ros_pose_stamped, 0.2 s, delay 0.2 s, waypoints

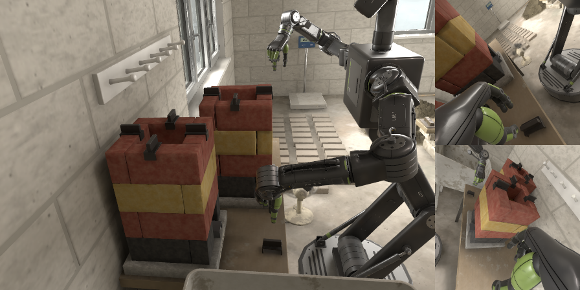R 355 -300 463, 0 0 -100, 58 81 0, 44, tips 15 6 125, 15 87 125, 6 44 74, -10 40 66, -21 39 59. L 393 386 156, 0 0 -100, 0 100 0, 30, tips 15 -24 125, 23 -69 125, 7 -69 125, -10 -41 66, -22 -39 60. Base. Camera 414 1215 813, 15 -88 -44, -99 -13 -7
right_pose: {position: {x: 0.3550, y: -0.2996, z: 0.4628}, orientation: {x: 0.305, y: 0.952, z: -0.001, w: 0.000}}
right_gripper: {position: 0.0441}
right_thumb: {thumb_x: 0.0151, thumb_y: 0.0062, thumb_z: 0.1247}
right_index: {index_x: 0.0153, index_y: 0.0867, index_z: 0.1255}
right_middle: {middle_x: 0.0062, middle_y: 0.0438, middle_z: 0.0744}
right_ring: {ring_x: -0.0099, ring_y: 0.0398, ring_z: 0.0660}
right_little: {little_x: -0.0214, little_y: 0.0388, little_z: 0.0592}
left_pose: {position: {x: 0.3929, y: 0.3863, z: 0.1559}, orientation: {x: -0.001, y: 1.000, z: -0.002, w: 0.001}}
left_gripper: {position: 0.0300}
left_thumb: {thumb_x: 0.0147, thumb_y: -0.0243, thumb_z: 0.1246}
left_index: {index_x: 0.0234, index_y: -0.0693, index_z: 0.1253}
left_middle: {middle_x: 0.0066, middle_y: -0.0694, middle_z: 0.1250}
left_ring: {ring_x: -0.0097, ring_y: -0.0406, ring_z: 0.0656}
left_little: {little_x: -0.0216, little_y: -0.0390, little_z: 0.0596}
base: {forward: 0.0000, left: 0.0000, turn_left: 0.000}

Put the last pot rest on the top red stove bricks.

right_pose: {position: {x: 0.3547, y: -0.3002, z: 0.4626}, orientation: {x: 0.305, y: 0.952, z: 0.000, w: 0.000}}
right_gripper: {position: 0.0443}
right_thumb: {thumb_x: 0.0153, thumb_y: 0.0056, thumb_z: 0.1248}
right_index: {index_x: 0.0152, index_y: 0.0875, index_z: 0.1255}
right_middle: {middle_x: 0.0062, middle_y: 0.0438, middle_z: 0.0746}
right_ring: {ring_x: -0.0100, ring_y: 0.0400, ring_z: 0.0655}
right_little: {little_x: -0.0212, little_y: 0.0387, little_z: 0.0591}
left_pose: {position: {x: 0.3911, y: 0.3863, z: 0.0919}, orientation: {x: 0.024, y: 1.000, z: 0.002, w: 0.003}}
left_gripper: {position: 0.0305}
left_thumb: {thumb_x: 0.0149, thumb_y: -0.0237, thumb_z: 0.1245}
left_index: {index_x: 0.0234, index_y: -0.0694, index_z: 0.1253}
left_middle: {middle_x: 0.0066, middle_y: -0.0694, middle_z: 0.1249}
left_ring: {ring_x: -0.0098, ring_y: -0.0407, ring_z: 0.0654}
left_little: {little_x: -0.0209, little_y: -0.0391, little_z: 0.0588}
base: {forward: 0.0001, left: -0.0001, turn_left: 0.000}
